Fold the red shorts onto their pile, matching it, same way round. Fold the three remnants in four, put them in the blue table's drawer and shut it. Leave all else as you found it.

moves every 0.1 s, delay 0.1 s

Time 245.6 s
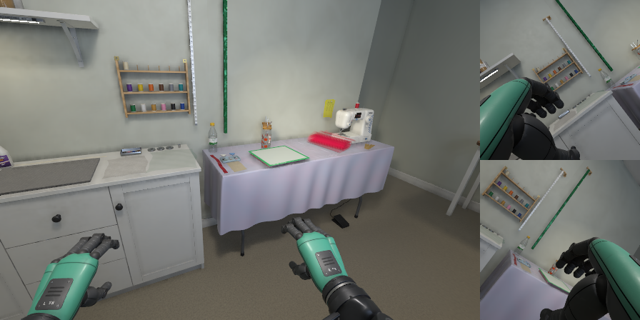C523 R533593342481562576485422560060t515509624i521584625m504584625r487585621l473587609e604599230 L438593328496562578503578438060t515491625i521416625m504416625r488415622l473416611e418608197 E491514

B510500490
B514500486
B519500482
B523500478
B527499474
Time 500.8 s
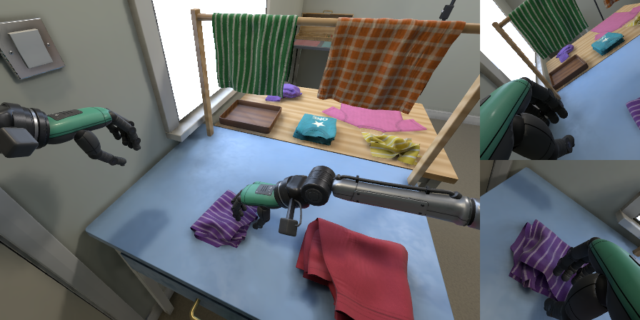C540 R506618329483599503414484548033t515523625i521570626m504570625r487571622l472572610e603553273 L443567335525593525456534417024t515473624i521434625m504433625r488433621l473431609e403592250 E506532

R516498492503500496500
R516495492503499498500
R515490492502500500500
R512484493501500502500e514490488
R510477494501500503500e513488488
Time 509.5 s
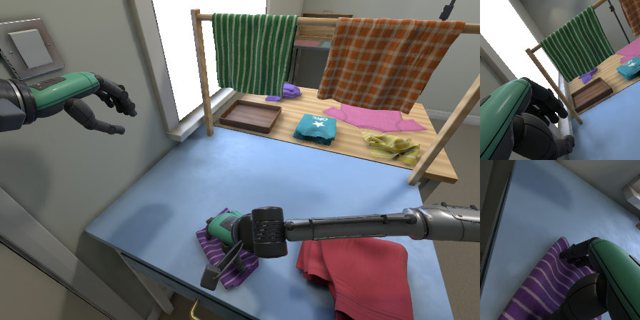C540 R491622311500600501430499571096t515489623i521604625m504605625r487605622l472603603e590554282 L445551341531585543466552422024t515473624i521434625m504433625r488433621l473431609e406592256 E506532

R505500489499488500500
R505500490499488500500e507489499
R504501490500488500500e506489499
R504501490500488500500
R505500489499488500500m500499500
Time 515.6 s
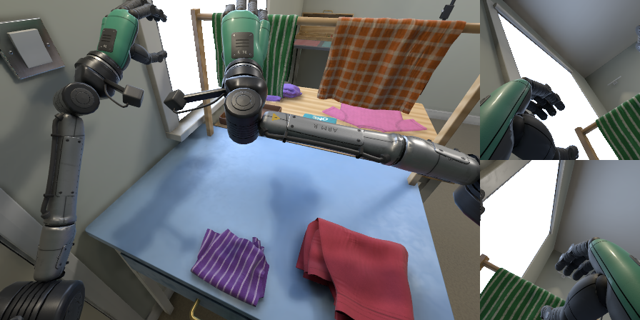C540 R500523370503522597500403522052t515513625i521580625m504580625r487581622l472583609e579545288 L460523379540522589491598480052t515487624i521420625m504420625r488420621l472418610e426593272 E506532

hold
E500498
R500500500 E503482
E507457
E511437
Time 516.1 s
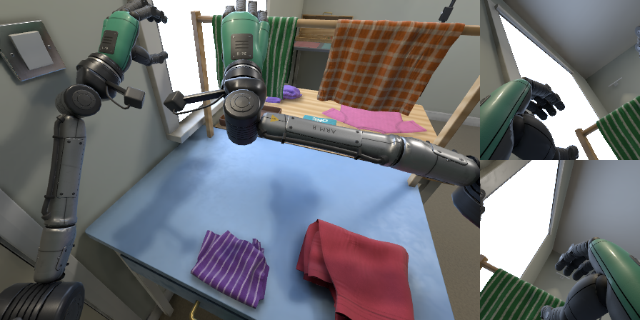C539 R500523370503522597500402522052t515513625i521580625m504580625r487581622l472583609e579545288 L460523379540521589491598481052t515487624i521420625m504420625r488420621l472418610e426593272 E506531

E511435
E508454
hold
hold
hold
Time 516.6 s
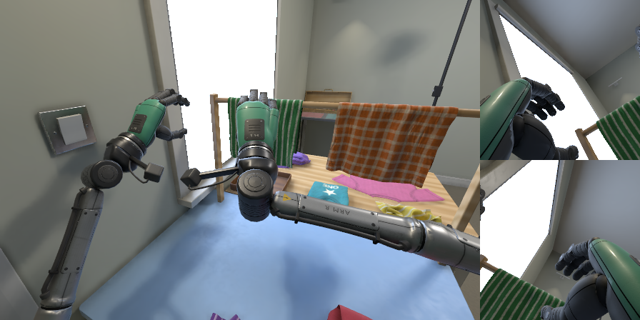C524 R507529369508522597501402522052t515513625i521580625m504580625r487581622l472583609e582551283 L467529380545521587490598481052t515487624i521420625m504420625r488420621l472418610e428599274 E509515

hold
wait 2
B501501499
B504506489
B510515472
B516523456
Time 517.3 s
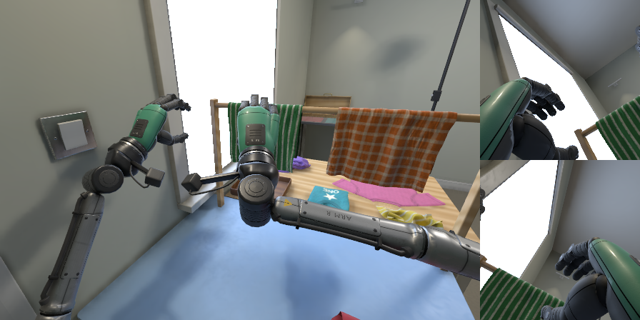C523 R507529369508522597501402522052t515513625i521580625m504580625r487581622l472583609e581551283 L468529380545521587490598481052t515487624i521420625m504420625r488420621l472418610e428599275 E509514

R497502504500500500500 L497503504 B519527449
B517525453
B512518467
B505508485
hold
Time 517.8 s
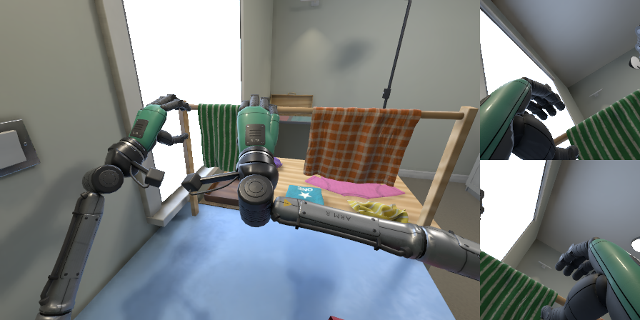C523 R507530368508522597501402522052t515513625i521580625m504580625r487581622l472583609e583551281 L468530380545522587491598481052t515487624i521420625m504420625r488420621l472418610e429599273 E509514

hold
hold
hold
hold
hold
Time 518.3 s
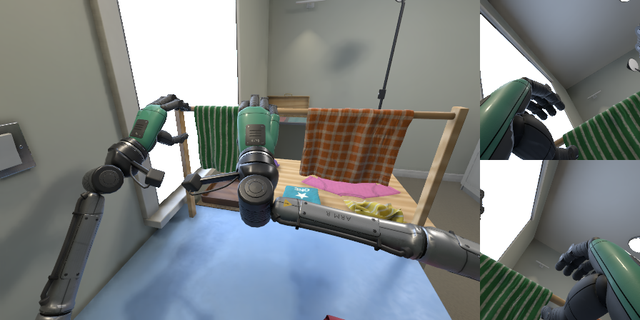C523 R507530369508522597501402522052t515513625i521580625m504580625r487581622l472583609e582551283 L468530380545521587490598481052t515487624i521420625m504420625r488420621l472418610e428599274 E509514

hold
hold
hold
R502500508501497500500t500503500i500497500m500497500r500497500l500498500 L499500509501495499500t500497500i500503500m500502500r500503500l500501500
R505499516503495500500t500505500i500495500m500495500r500495500l500496500 L499499517502490499500t500494500i500505500m500504500r500505500l500503500
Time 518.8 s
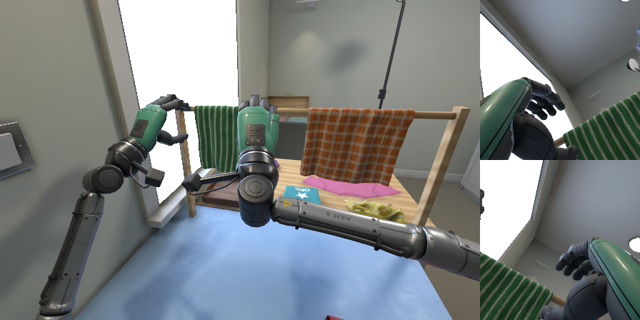C523 R507530369508522597501402522052t515513625i521580625m504580625r487581622l472583609e582551283 L468530380545521587490598481052t515487624i521420625m504420625r488420621l472418610e428599274 E509514

R507499520503494500500r500495500l500496500 L501499520503488499500i500505500m500504500e528500507
R507499520504494500500t500505500i500496500m500495500r500496499l500496500 L502499520503489499500t500495500i500505500m500504500r500504500l500503500e522498507
R506499521507496500500t500502499i500499500m500499500l500497500 L504499521506494498500t500499500i500501500m500500501l500504500
R505500523510499500500t500508499i500496500m500498500 L506499522509498497500t500494499i500504499m500501500
R505500524511500501500t500502500i500499500e486502505 L506500524510499497500t500501500i500501500
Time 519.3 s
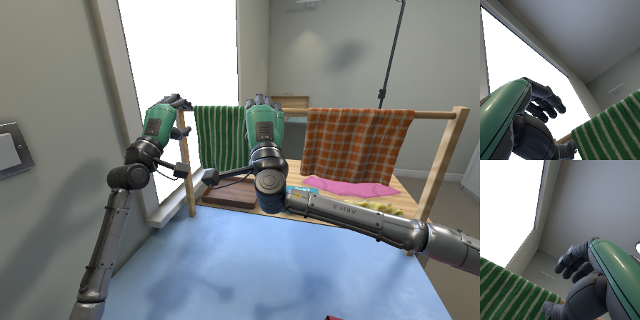C523 R510529379499514599500401514040t515519625i521574625m504574625r487574621l472577609e582552282 L468529391530514594496599486040t515481624i521426625m504424625r488425622l472422610e438598278 E509514

R506500524511500501500t500508499i500496500m500497500 L506500525511500497500t500494499i500504499m500502499
R507500524511500500500t499498500i500501500m500499500 L506500524511500497500t500502500i500499500m500502500
R506501522510500500500 L504501522510499497500t500497500i500501500m500501500
R504500513506500500500m500501500 L503500513506500498500t500503501i500498501m500501501
L501499504
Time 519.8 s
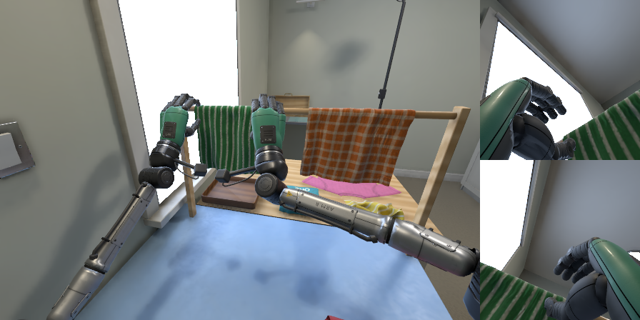C523 R513529392499494600500400494035t515522624i521573625m504572625r487574621l472576609e573553285 L471529404529494595501600506036t515478624i521428625m504426625r488426622l472424610e429587287 E509514

R500498499501500500500
Lt500501500
hold
R501500501 L500500501
R502500505 L502500505
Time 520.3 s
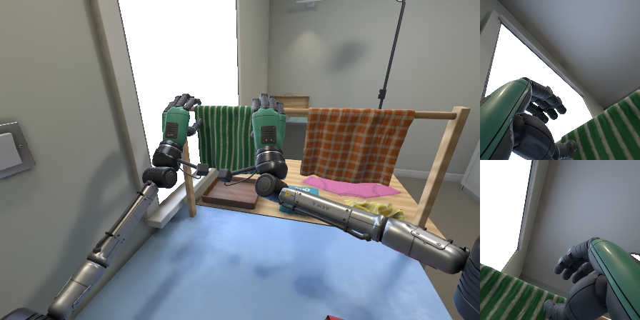C523 R513528393499492600500400492038t515521624i521574625m504573625r487574621l472576609e572553285 L471528405530492595502600507038t515480624i521427626m504426626r488426622l472424610e428585288 E509514

R503499510 L503499510
R504499513 L504499512
R504500514 L504500512
R504500514 L504500512
R503499513 L504499512
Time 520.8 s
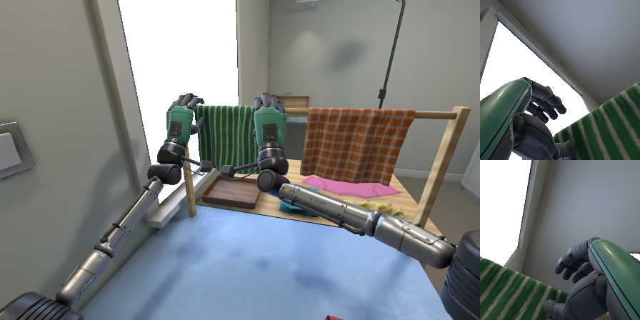C523 R515528399499492600500400492038t515521624i521574625m504573625r487574621l472576609e568553286 L473529410530492595502600507038t515480624i521427626m504426626r488426622l472424610e430581291 E509514

R504499512 L503499512
R504499512 L503499511
R503499508 L503499507
R501499502 L501499502
hold
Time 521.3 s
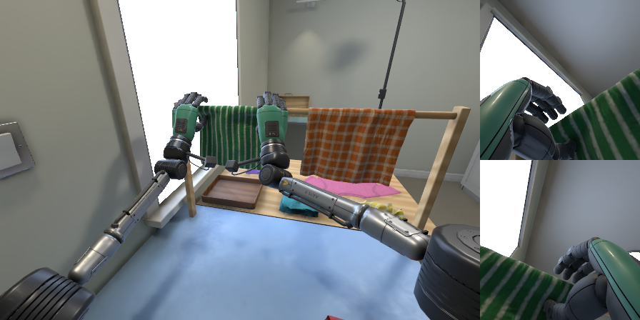C523 R517528405499492600500400492038t515521624i521574625m504573625r487574621l472576609e561551287 L475528416530492595502600507038t515480624i521427626m504426626r488426622l472424610e433575295 E509514

hold
hold
hold
hold
L499499499
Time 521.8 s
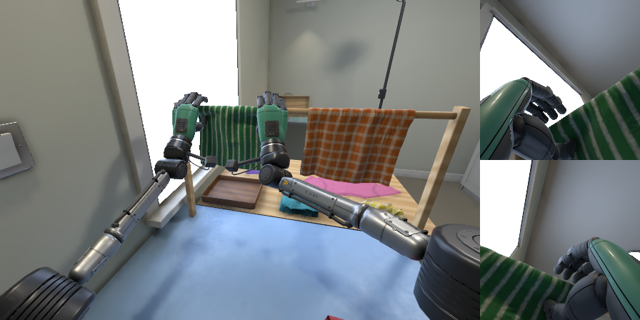C523 R517528405499492600500400492038t515521624i521574625m504573625r487574621l472576609e561551287 L475528416530492595502600507038t515480624i521427626m504426626r488426622l472424610e433575295 E509514

hold
hold
hold
hold
Rt500503500i500496500m500496500r500497500l500496500 Lt500496500i500505500m500505500r500504500l500503500
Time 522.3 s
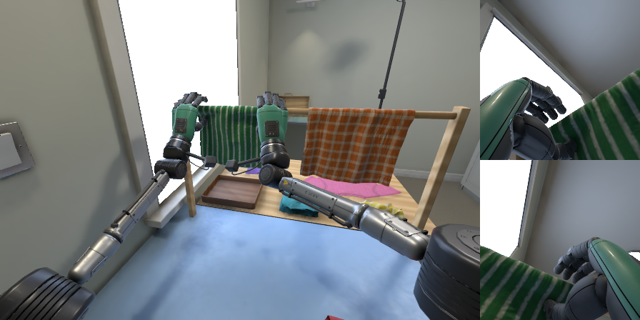C523 R517528405499492600500400492038t515521624i521574625m504573625r487574621l472576609e561551287 L474528416530492595502600507038t515480624i521427626m504426626r488426622l472424610e433575295 E509514

Rt500504500i500495500m500495500r500496500l500495500 Lt500495500i500506500m500506500r500505500l500504500
Lt500495500i500506500m500506500r500505500
Rt500504500i500495500m500495500r500496500l500495500 Lt500496500i500506500m500506500r500505500l500504500
Ri500495500m500495500r500496500l500495500 Lt500496500i500506500m500506500r500505500l500504500
Rt500503500i500495500m500495500r500496500l500495500 Lt500496500i500506500m500506500r500505500l500505500
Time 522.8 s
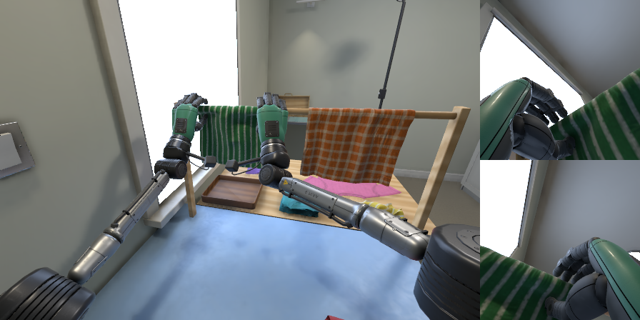C523 R517528405499492600500400492028t515525624i521568625m504568625r487570621l472571609e561551287 L474528416530492595502600507026t515475624i521434626m504433626r488431622l472428610e433575295 E509514

Rt500503500i500495500m500495500r500496500l500494500 Lt500496500i500506500m500506500r500505500l500505500
Rt500503500i500495500m500495500r500496500l500494500 Lt500495500i500507500m500506500r500505500l500506500
Rt500504500i500495500m500495500r500496500l500494500 Lt500495500i500508499m500507499r500505500l500506500
Rt500504500i500495500m500495500r500496500l500494500 Lt500494500i500509499m500508499r500505500l500506500
Rt500504500i500494500m500494500r500496500l500494500 Lt500498499i500504498m500509498r500505500l500506500
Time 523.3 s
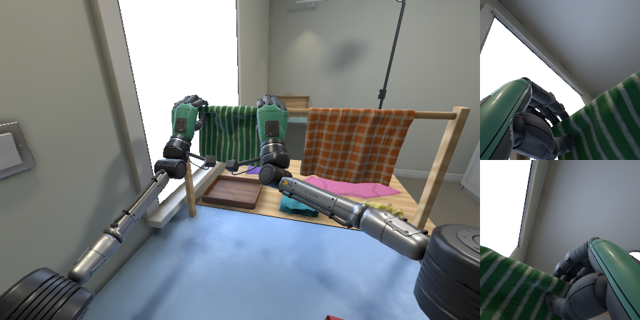C523 R517528405499492600500400492017t515529624i521561626m504561626r487564621l472562609e561551287 L474528416530492595502600508018t515472625i521439627m504439627r488439622l472436610e433575296 E509514

Rt500505500i500493499m500494499r500496500l500499500 Lt500493498i499507498m500505498r500508500l500509500
Rt500502500i500492499m500493499r500496500 Lt501487497i499510497m501507497r500510500l501509500
Ri500491499m500497499r500496500 Lt501482496i499512497m501507496r500509499
Rt501508498i500494498m500495498r500492500l500498499 Lr501506498
Rt501514497i499491497m500494497r500490500 Lr501508497
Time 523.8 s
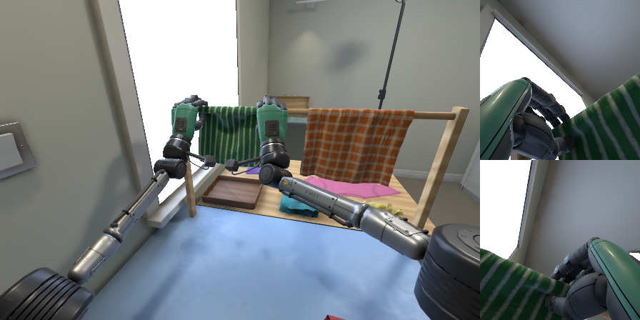C523 R517528405499492600500400492016t515527625i521558627m504558627r487558621l472560610e561551288 L474527415530492595502600508017t515473625i521442627m504442627r487444624l472448610e433575296 E509514

Rt501519496i499489496m500493497
Rr501495498 Lt501481495r501507497
Rr502492497 Lm500507497
Rt501518495l501500500
Rm501492497r501493497
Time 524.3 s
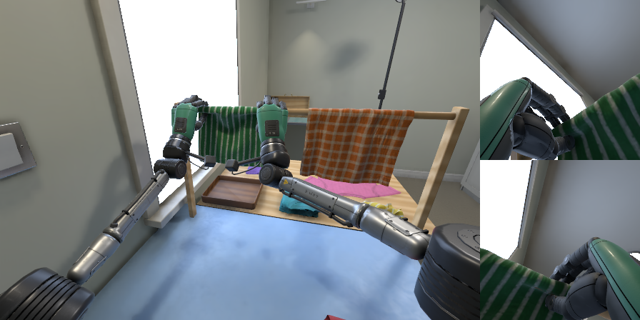C523 R517528405499492600500400492015t515528626i522557627m503558627r486557624l472558609e561551288 L474527415530492595502600508017t515473626i521442627m504442626r487444624l473449610e433575296 E509514

hold
Rr501493497
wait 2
R500502501 L500503502
R499502499 L500503501
R499502498 L499503499
R498502497 L499502498
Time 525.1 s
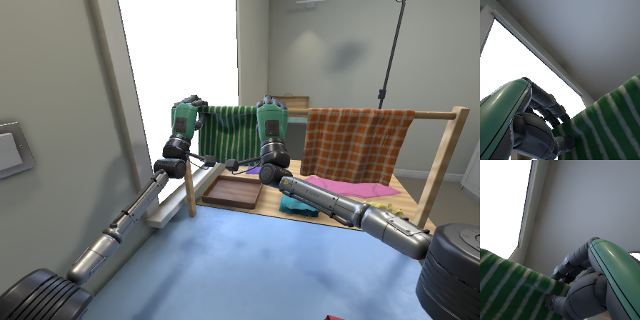C523 R517528405499492600500400492015t515528625i522557627m504558627r486556624l473559609e562551287 L474527415530492595502600508016t515473626i521442627m503442626r487444624l473449610e432575295 E509514

R498501495 L499502497
R498501494 L499501497
R498501494 L499501496t501486497i500509497m501505498r501505498
R497501493 L499501497t501488497
R497501492t502519495 L499500498l500501500
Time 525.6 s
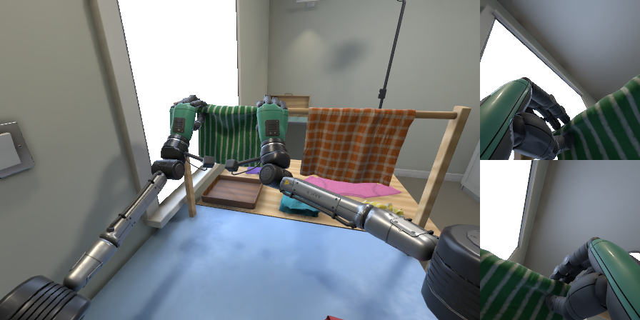C523 R517528404499492600500400492016t514527625i522558627m504558628r486557624l473559609e563551287 L474528413530492595502600508010t515469625i521444626m504445625r487448622l473449610e431577294 E509514

R497501492i499489496 L500499497t501494498
R498501494 L500499497
R499501496t502518496 L499499497t501494499i499504499m500502500
R500501499t500507498i499500500m500496498r501494498 L499500498t501494498i499505498
R500502499t501506498i500498499 L500501498t501493498m500502499r500501500
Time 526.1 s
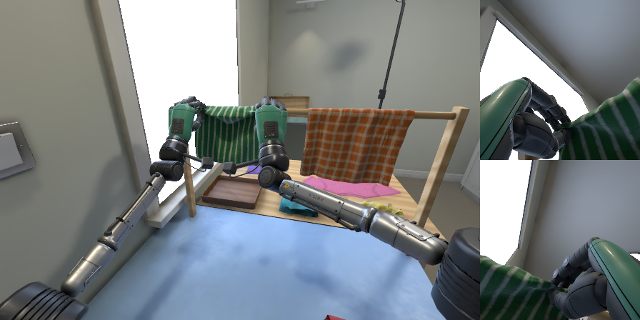C523 R516527401499492600500400492000t515537624i521550624m504552625r487553622l473558609e566552287 L473527412530492595502600507000t515462623i521447625m504447625r488449621l473450610e431579293 E509514

R500501498t501507498i500496499m500498499e503497500 L499501497t501492498i500507498m500502499l500501500
R500501498t501508497r501496498 L499500497m500502499
R500500497t501509497i499495498m500497499 L499499497
R499501497t501507498i499496499 L499500497t501492497m500503499r500501500
R499500497t501504499i499497499m500498500r500499500 L499501496t501491497i499508497
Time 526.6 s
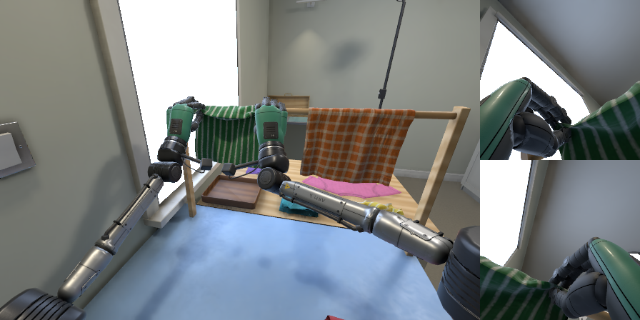C523 R516528399499492600500400492000t515538623i521551625m504552625r488550621l473558609e568552286 L473527410530492595502600507000t515461623i522447626m504448624r488450621l473451610e430580292 E509514

R499499496t501506499i500496499r500501500 L499500496
Rt501508498i500495498m501498499
Ri500494498m501497499r500499500 L500499499r500501500
Rt502509497r500501500
hold
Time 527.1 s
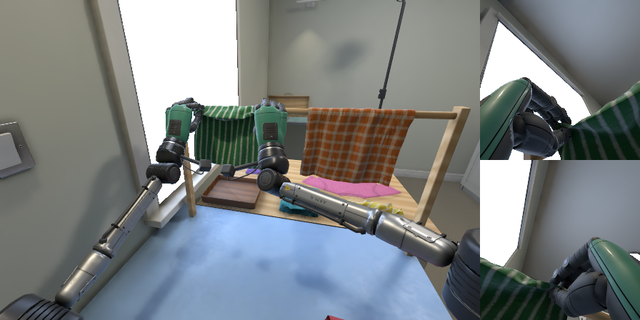C523 R515528398499492600500400492000t514538624i521551625m504551625r488550621l473558609e569552286 L472528408530492595502600507000t515461623i522447626m504449624r488451621l473451610e430582291 E509514

Ri499493498r500499500
Rt501510497r500501500 Lr500501500
Rm500497499
Ri499493497m500496498r500499500
Rt502511496i499493497r500501500
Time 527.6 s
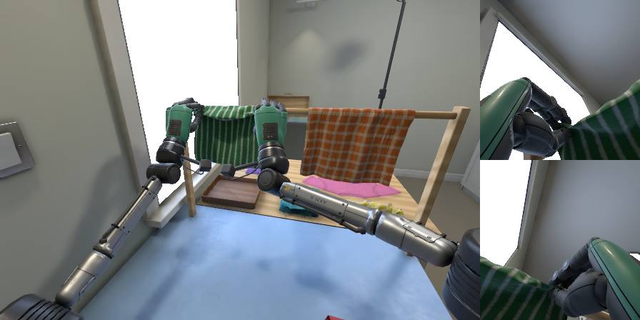C523 R515528398499492600500400492000t514538624i521550626m504551625r488550621l473558609e569552286 L472528408530492595502600507000t515461623i522447626m504449624r488453621l473451610e430582291 E509514

Lr500501500
Rr500499500
Rr500501500
R500499499t502513496i499491497m500495498r500499500 L500499499t501489496i498509496m500502499r500501499
R499495496498500500500t502515495i499489496 L499495496499500500500t501487495i498510496m500503499r500501499
R498491493497500500500t503516495 L498491493497500501500t502486495i498511496
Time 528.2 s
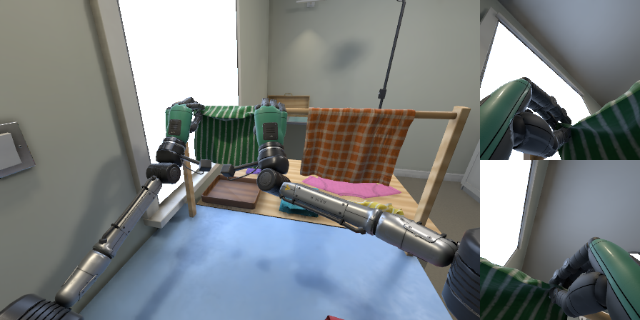C523 R515528398499492600500400492000t514538624i521551626m504550625r488551621l473558609e569552286 L472527408530493595502600507000t515461623i521447626m504449624r488454621l473451610e430582291 E509514

R498489491497500500500t503517494 L499489491497500501500
R498489491497500500500m501495498 L498489491497500501500
R498490492497500500500i499489496 L498490492497500501500m501503499
R498490493496500500500 L498491492497500501500t502485495
R498490492496500500500 L498490492497500501500
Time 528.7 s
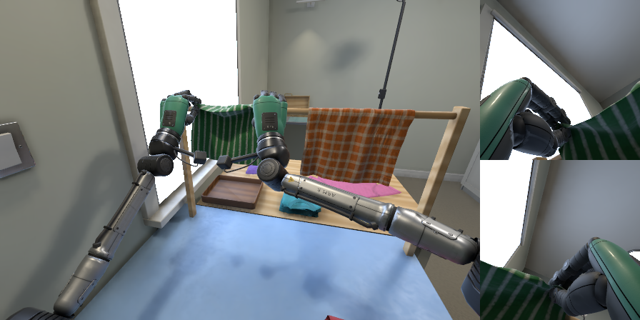C523 R514522393499498600500400498000t514538624i520550626m505550626r488550621l473558609e574550285 L471522404530499596500600501000t515461623i520447626m504449625r488455620l473451610e431585289 E509514

R498489491497500500500 L498489492497500501500i500512495m500504498
R497488490496500500500 L498487491496500501500
R498486490494500500500 L498486490494500502500
R499485489493500500500e509488498 L498486489494501502500
R498485489493500499500 L498485489494501502500
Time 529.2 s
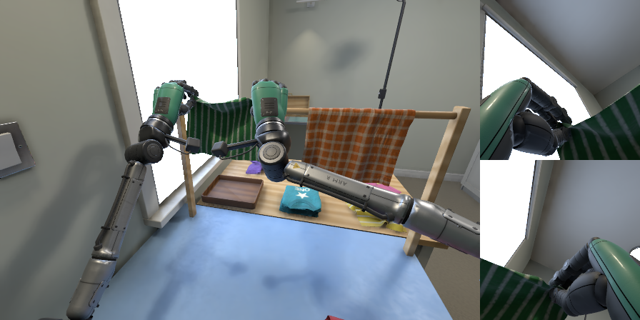C523 R513516389499508600500400508000t514538624i520550626m505550626r488550621l473558609e578548284 L470516399530508595497600493000t515460624i523447626m504450625r488455620l473451610e438588288 E509514

R498485489494500499500 L498485489494501502500
R498486489494500500500 L498485489493501502500e504495504
R498485489493500500500 L498486490493500502500e495493505
R498485489493500500500m500494497 L498485490494500502500e491491505
R498485489493500500500 L498485489494501502500e489490506
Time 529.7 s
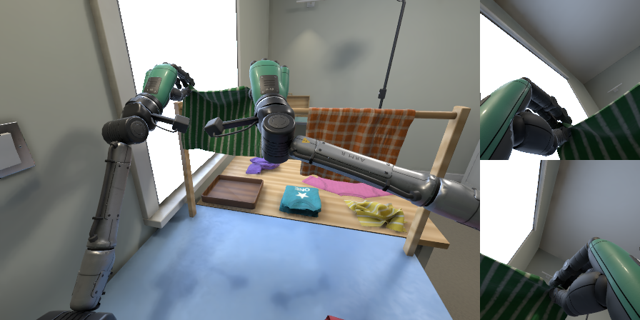C523 R512509383499520598500402520000t514538624i520550626m505550626r488550621l473558609e581542283 L469509394531520593493598481000t515460624i523447626m504450625r488455620l473451610e442586290 E509514

R498486489493500500500 L498485489494501502500e492489507
R498486487493500500500 L497486488493501502500
R498486485492500500500 L498485486492502503500
R498486484491500500500 L498486484492502503500
R498486484491500500500 L498485484492502503500
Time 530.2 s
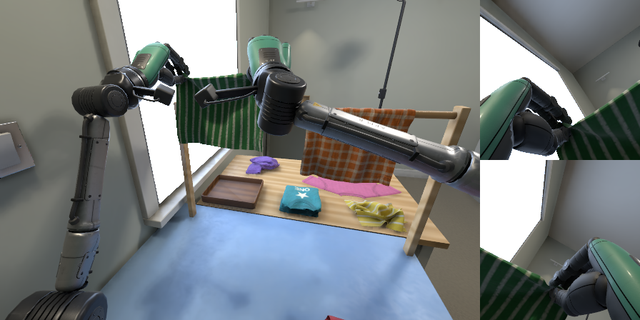C523 R510502376499534594500406534000t514538624i520550626m504550626r488550621l473558609e583535282 L468502387532534589488594468000t515460624i523447626m504450625r488455620l473451610e438580293 E509514

R497486484491500499500e500483497 L497486485491502503500
R498489485491500499500e499482497 L498489486492502503500
R499500488492500500500 L499500488493502503500
R500512490493500500500 L500512490493502503500
R500517492493500500500 L500517492494503502500
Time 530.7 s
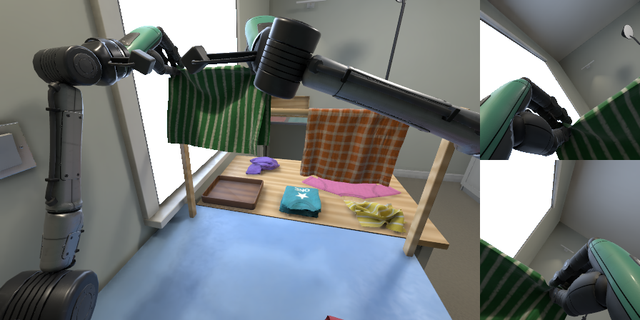C523 R510499368499548588499412548000t514538624i520550626m504550626r488550621l473558609e583528281 L467499380532548581482588455000t515460624i523447626m504450625r488455620l473451610e435573297 E509514

R500516493494500500500 L500515493495503502500
R500509496 L500509496
R500502498
L500500499499500500500
hold
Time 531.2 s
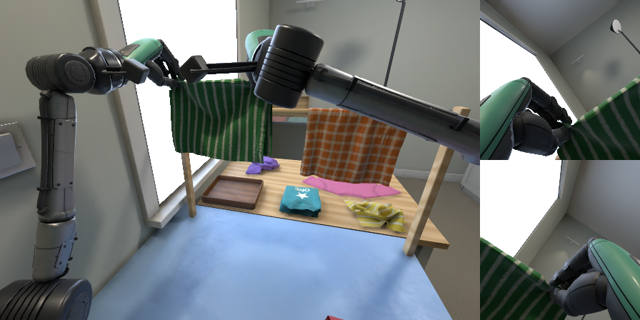C523 R509505365499554584499416554000t514538624i520550626m504550626r488550621l473558609e585530281 L467505377533554577478584451000t515460624i523447626m504450625r488455620l473451610e433575295 E509514

hold
hold
L500499500
hold
hold
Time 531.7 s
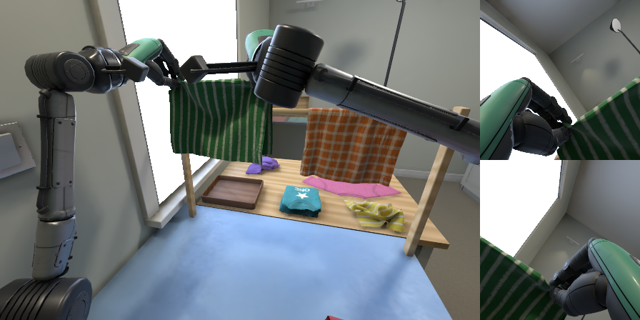C523 R510505365499554584499416554000t514538624i520550626m504550626r488550621l473558609e585530280 L467505377533554577479584450000t515460624i523447626m504450625r488455620l473451610e433575295 E509514

hold
hold
hold
hold
hold
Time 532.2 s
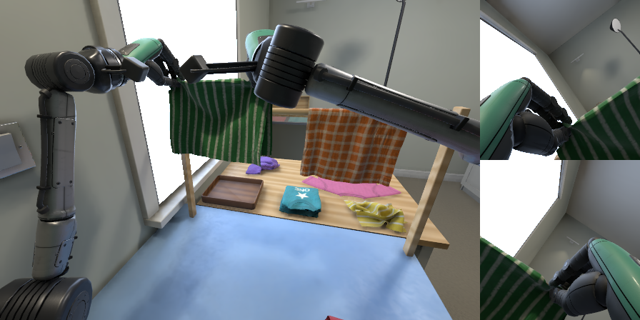C523 R510505365499554584499416554000t514538624i520550626m504550626r488550621l473558609e585530280 L467505377533554577479584450000t515460624i523447626m504450625r488455620l473451610e433575295 E509514

hold
hold
hold
hold
hold
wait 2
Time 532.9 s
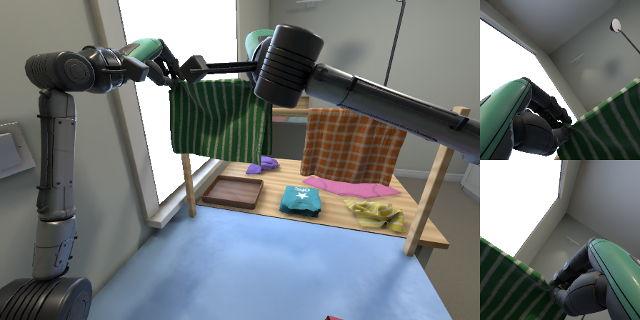C523 R509505365499554584499416554000t514538624i520550626m504550626r488550621l473558609e585530280 L467505377533554577479584450000t515460624i523447626m504450625r488455620l473451610e433575295 E509514

hold
R501515502499500500500 L501515503499500501500
R503530505497500500500e505512500 L503530505498500501500
R504537507497500500500e507514499 L504537507498501501500
R504536507497500500500e506515499 L504536507498501501500
R504536507497500500500e505516499 L503535506497501501500
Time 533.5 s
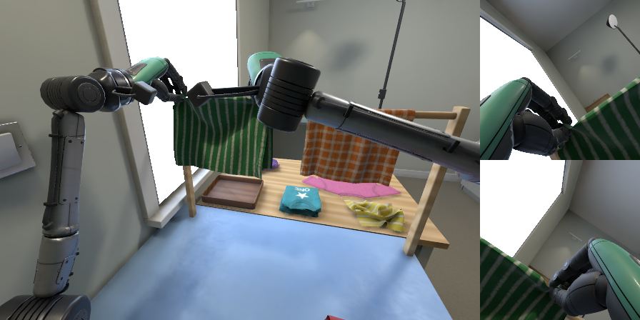C523 R511515367499556583499417556000t514538624i520550626m504550626r488550621l473558609e587534280 L468515379533556576477583449000t515460624i523447626m504450625r488455620l473451610e432581292 E509514

R503536506497500500500e505516499 L503535505497501501500
R503536505498500500500e504516499 L504536506498500501500
R503536506498500500500e503516499 L504536507498500501500
R504535507497500500500e502515499 L504535507497501501500
R504535507497500500500e502515499 L504536506497501501500
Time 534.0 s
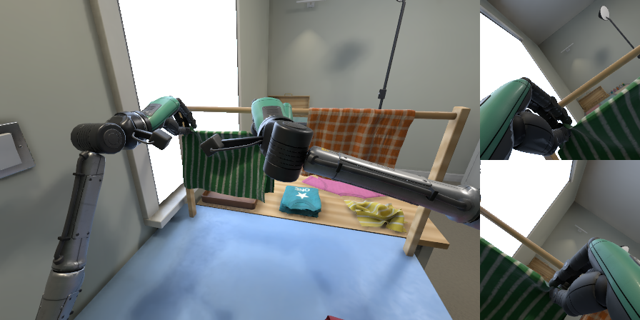C523 R512535370499560580499420560000t514538624i520550626m504550626r488550621l473558609e589543280 L470535382533560573475580445000t515460624i523447626m504450625r488455620l473451610e432591284 E509514

R505532509497500500500e501513499 L504533509498500501500
R505530512497500500500e500512499 L504530512498500502500
R505528513498500500500e498511500 L505529513497500502500
R505529513497500500500e498511500 L506529513497500501500
R505529514497500500500e497510500 L505529513498500501500
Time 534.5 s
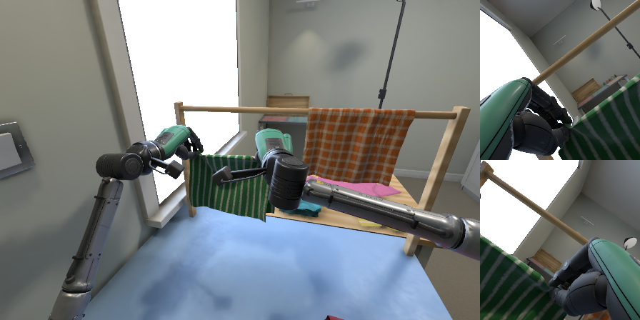C523 R515553376499564577499423564000t514538624i520550626m504550626r488550621l473558609e589550279 L472553387532565570473576441000t515460624i523447626m504450625r488455620l473451610e433596280 E509514

R505528514498500500500e496510500 L505529513498500501500
R505528513498500500500e496510500 L505528513498500501500
R505529513497500500500e495511501 L505528513498500501500
R505529513497500500500e494510501 L505529514497500501500
R504527512498500500500e494510501 L505528513
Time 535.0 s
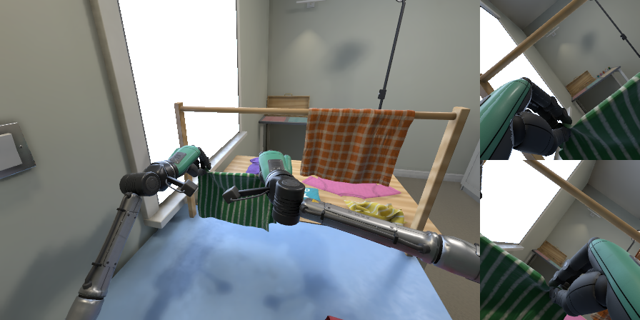C523 R518570383499568573499427568000t514538624i520550626m504550626r488550621l473558609e587555280 L475569395531568567471573438000t515460624i523447626m504450625r488455620l473451610e435597279 E509514

R502521506e496508500 L503521506499500501500
R500518499 L500517498
R499513495 L498513495
R499513494 L498514494
R498513492498500500500 L498513492499500500500
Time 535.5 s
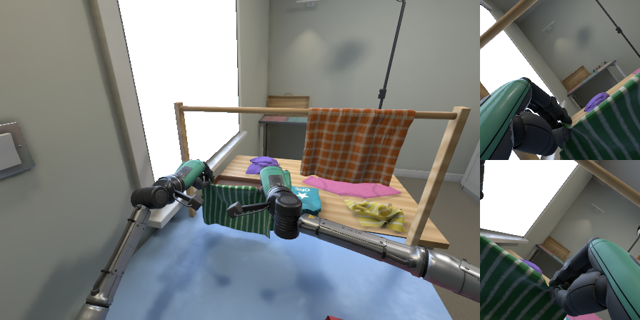C523 R519581386499570572499428570000t514538624i520550626m504550626r488550621l473558609e585560279 L476581397530570565470571437000t515460624i523447626m504450625r488455620l473451610e435599277 E509514

R497514488497500500500 L497514488497500501500
R496514486497500500500 L496513486497500501500
R496513486497500500500 L496513486497500502500
R496514486496500500500 L496514486497500502500
R496514486496500500500e503502498 L496514486497500501500
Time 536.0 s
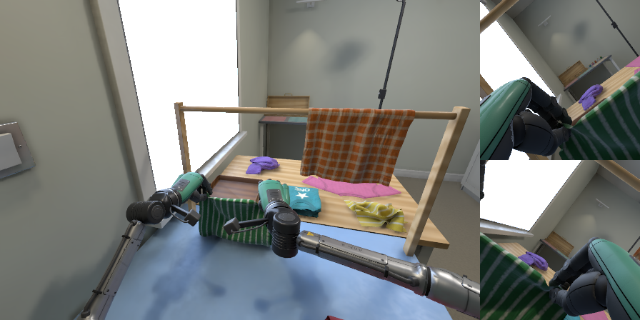C523 R517589379499573569499431573000t514538624i520550626m504550626r488550621l473558609e586564278 L475589391528573562469568434000t515460624i523447626m504450625r488455620l473451610e433603271 E509514

R496514486496500500500e502501499 L496514486497500501500
R497514486497500500500 L497514486496500502500
R496514486497500500500 L497514486496500502500
R496514486496500499500t503517494 L496514487497500501500
R496514486496500499500 L496514487497500501500
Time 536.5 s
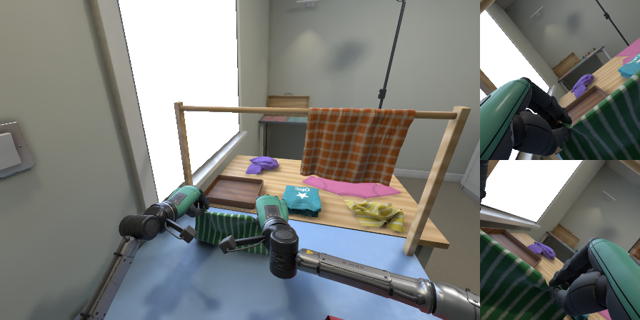C523 R515597372499577564499436577000t514538624i520550626m504550626r488550621l473558609e588566276 L472597383526577558468563430000t515460624i523447626m504450625r488455620l473451610e430606264 E509514

R496514487496500500500 L496514486497500502500
R496514487497500500500 L496514486497500502500
R496514486497500500500 L497514486497500501500
R496514485496500500500e501502498 L496514485496500501500
R496513484496500500500 L496513484496500502500e498504486
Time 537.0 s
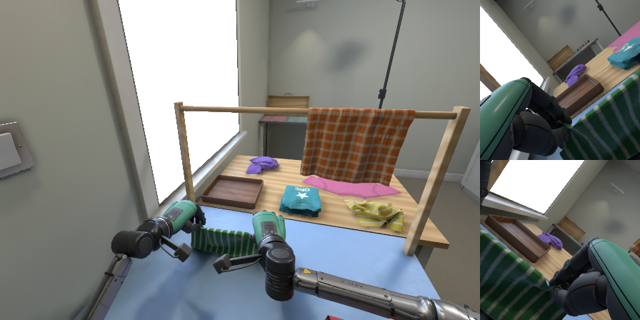C523 R513605364499581559499441581000t514539624i520550626m504550626r488550621l473558609e588570275 L470605375524581553466559426000t515460624i523447626m504450625r488455620l473451610e428609257 E509514

R496512484496500500500 L496513484497500502500e499505486
R496514484496500500500 L496513484497500501500
R496513485496500500500 L495513484496500501500
R495513484496500500500 L495513484496500502500
R495513483496500500500 L496513484497501502500
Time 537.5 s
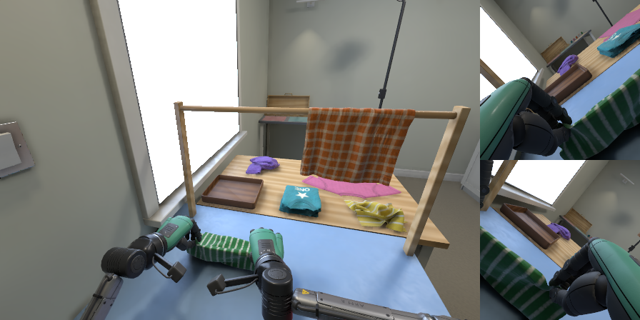C523 R510613355499585553499447585000t514539624i520550626m504550626r488550621l473558609e588572273 L468612366522585548465553422000t515460624i523447626m504450625r488455620l473451610e426611249 E509514

R495513484496500500500 L496513484497501502500
R496513484496500500500e499503499 L496513484496500502500
R495514484497500500500 L496514484496500501500
R496513485497500500500 L496513484496500501500
R495512484496500500500 L495513485497500502500
